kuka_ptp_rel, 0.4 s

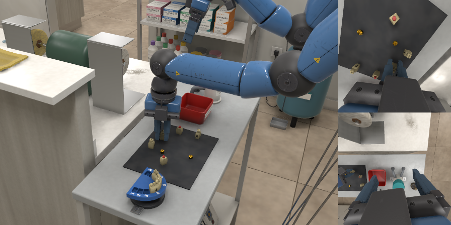R joints 1 18 109 0 -113 -1, 558 -222 232, 25 0 -97, 0 -100 0, 94. L joints -17 27 58 0 -85 114, 570 66 25, 0 0 -100, 99 12 0, 14. Torso joints 833. Base. Camera 364 870 632, 19 -82 -54, -97 -25 4

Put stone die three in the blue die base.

L: PTP_REL {A1 1.59, A2 -2.06, A3 8.90, A4 0.03, A5 -6.79, A6 -6.22}
L: GRIP(8.1)
